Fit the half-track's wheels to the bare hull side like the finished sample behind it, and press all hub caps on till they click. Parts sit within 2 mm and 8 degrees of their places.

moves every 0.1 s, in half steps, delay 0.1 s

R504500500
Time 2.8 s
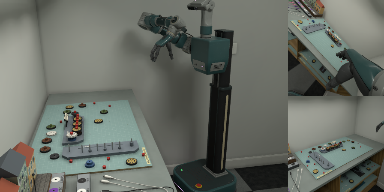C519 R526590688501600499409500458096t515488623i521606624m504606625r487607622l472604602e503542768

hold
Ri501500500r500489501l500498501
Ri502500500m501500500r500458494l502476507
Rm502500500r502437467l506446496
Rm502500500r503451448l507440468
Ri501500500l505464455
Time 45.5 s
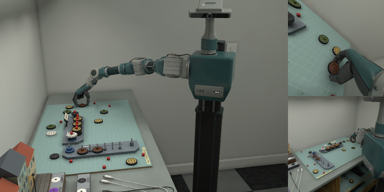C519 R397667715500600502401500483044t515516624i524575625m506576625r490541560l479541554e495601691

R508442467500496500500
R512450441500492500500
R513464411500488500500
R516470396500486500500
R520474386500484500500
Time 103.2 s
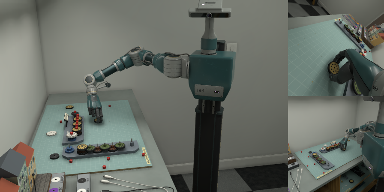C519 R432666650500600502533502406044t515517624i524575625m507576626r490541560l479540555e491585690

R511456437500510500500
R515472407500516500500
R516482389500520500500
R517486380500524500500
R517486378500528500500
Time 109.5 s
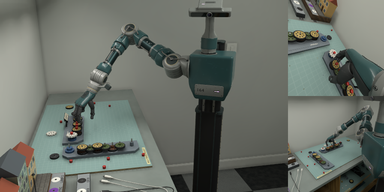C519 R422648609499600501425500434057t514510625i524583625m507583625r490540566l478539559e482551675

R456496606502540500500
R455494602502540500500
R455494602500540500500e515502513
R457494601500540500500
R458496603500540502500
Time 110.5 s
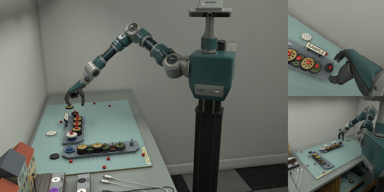C519 R399647662500600501400500497057t515510625i524583625m507583625r490540566l478539559e488549679

R455520602502536500500
R455520602502534502500
R453520600502532502500
R455520600502530502500
R455518598502528500500
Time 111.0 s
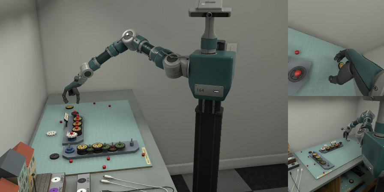C519 R387653688500600501404500527057t515510625i524583625m507583625r490540566l478539559e483560680

R459518591502524500500
R465518573500518500500
R476518552502512502500
R488510525
R498502506
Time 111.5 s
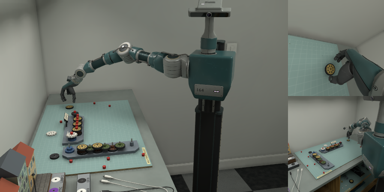C519 R378658707500600501409500542057t515510625i524583625m507583625r490540566l478539559e476578678

hold
hold
R504500496500500500500
hold
R504498496
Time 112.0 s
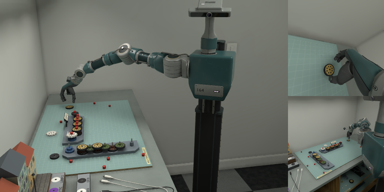C519 R378658708500600502409499542057t515510625i524583625m507583625r490540566l478539559e476580678

hold
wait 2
R506496494
R505496492
hold
hold
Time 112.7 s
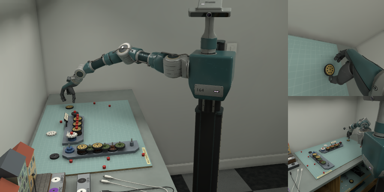C519 R378658707500600501409499542057t515510625i524583625m507583625r490540566l478539559e476579678

hold
R504518500
R504538502
R504546500
R504538496
R504524496
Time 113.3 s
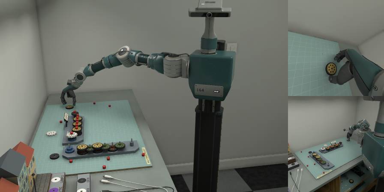C519 R378663708500600501409500542057t515510625i524583625m507583625r490540566l478539559e475584677

R504514496
hold
R506500496
hold
hold
Rt501505500i500494500m500494500
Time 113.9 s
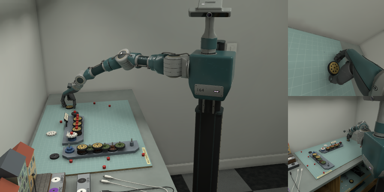C519 R378668708500600501409499542057t515511625i524583625m507583625r490540566l478539559e474587676

Rt500510500i500490500m500490500
Rt501504500i500499500m500498500
Rt501507499i500499499m500498499r500500497l501500498
R504500496t501507499i500498499m500498499
Rr500500497l501500497
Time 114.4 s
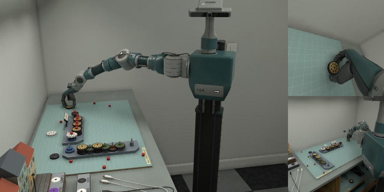C519 R378668708500600501409500542046t515516624i524577625m507577625r490540564l479539558e474587676

Rr500500497
Rl500500498
Rr499501498l500501498
R504496496t500506499
R504474496r500501499l500501499
R507450491
R522440472500494500500
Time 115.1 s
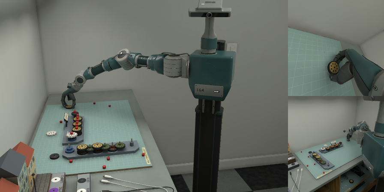C519 R378667708500600501409500542044t515517624i524577625m507576625r490541560l479540554e474586676

R536448447500488500500
R550460422500480500500
R557470403500474500500e526414504
R560474395500470500500e526420498
R560474395500468498500e524432496
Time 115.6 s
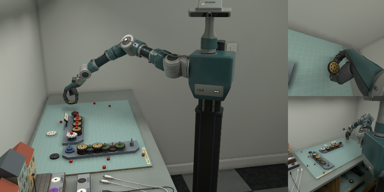C519 R386655695500600502405499531044t515517624i524577625m507576625r490541560l479541554e481565680

R560474395500466498500e528446500
R560476395498464500500
R560482395498462500500
R560488395500460500500
R558496395500458500500
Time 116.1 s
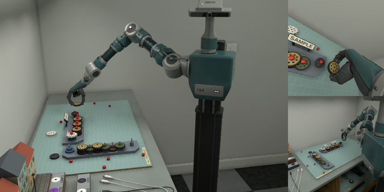C519 R400649669500600502400500501044t515517624i524577625m507576625r490541560l479541554e488549679

R559502397498458500500
R559504399498460500500
R559502399500460500500
R557502400500460498500e493496492
R557502401500460498500e485490483
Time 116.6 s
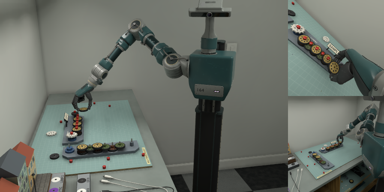C519 R414649644499600502406500467044t515517624i524577625m507576625r490541560l479541554e492546680

R557504403500460500500e480490479
R557502401498458500500t501505500i499497500m500497500r499501499l500500499e478492480
R557502401498458498500e472494474
R557504401500460498500e468496470
R559504399500460500500e466500470
